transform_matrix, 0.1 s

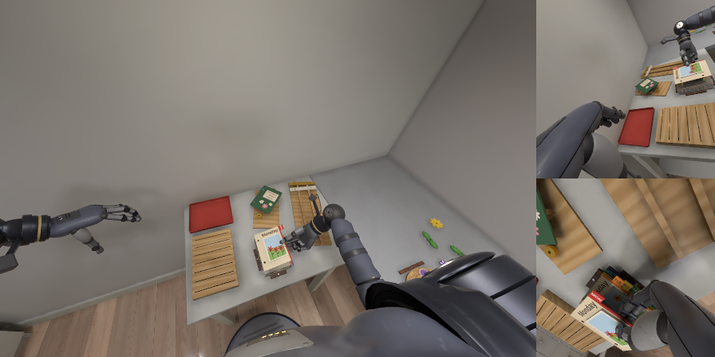R 378 -171 94, -1 98 -19, 1 -19 -98, 0, tips 15 39 124, 23 55 125, 6 54 126, -10 43 56, -22 41 51. L 484 314 281, 0 -24 -97, -51 84 -21, 96, tips 15 12 123, 21 -106 124, 4 -106 125, -13 -107 122, -28 -104 102. Base. Camera 125 -25 771, 64 -21 -74, -31 -95 0
right matrix: 1.000 0.011 -0.006 0.378 0.008 -0.192 0.981 -0.171 0.010 -0.981 -0.192 0.094; gripper: 0.000; thumb: 0.015 0.039 0.124; index: 0.023 0.055 0.125; middle: 0.006 0.054 0.126; ring: -0.010 0.043 0.056; little: -0.022 0.041 0.051
left matrix: -0.863 -0.505 0.001 0.484 -0.490 0.837 -0.244 0.314 0.123 -0.211 -0.970 0.281; gripper: 0.096; thumb: 0.015 0.012 0.123; index: 0.021 -0.106 0.124; middle: 0.004 -0.106 0.125; ring: -0.013 -0.107 0.122; little: -0.028 -0.104 0.102
base: 0.000 0.000 0.000

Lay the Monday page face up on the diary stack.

right matrix: 1.000 0.025 -0.012 0.379 0.017 -0.187 0.982 -0.170 0.022 -0.982 -0.187 0.086; thumb: 0.017 0.057 0.117; index: 0.021 0.045 0.121; middle: 0.005 0.044 0.121; ring: -0.010 0.044 0.056; little: -0.021 0.041 0.051
